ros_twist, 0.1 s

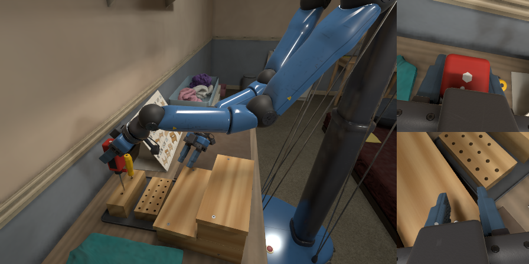R 540 236 146, 36 61 -70, 86 -51 0, 40. L 751 394 278, 75 1 -66, 1 -100 0, 46. Base. Camera 365 855 681, 16 -84 -52, -98 -19 0

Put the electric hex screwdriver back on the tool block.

right_twist: {linear: {x: 0.000, y: 0.000, z: 0.000}, angular: {x: 0.00, y: 0.00, z: 0.00}}
right_gripper: {position: 0.040}
left_twist: {linear: {x: 0.057, y: -0.026, z: -0.083}, angular: {x: 0.00, y: 0.00, z: 0.00}}
left_gripper: {position: 0.036}
cmd_vel: {linear: {x: 0.000, y: 0.000}, angular: {z: 0.00}}
